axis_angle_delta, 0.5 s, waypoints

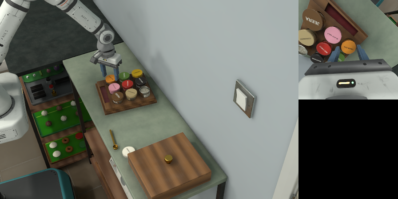R 559 62 73, 1 0 -100, -68 73 -1, 54. Base. Camera 319 -1281 1186, 22 70 -68, 94 -33 -4

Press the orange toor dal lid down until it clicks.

position: 0.0 0.0 -0.2; gripper: 3.1
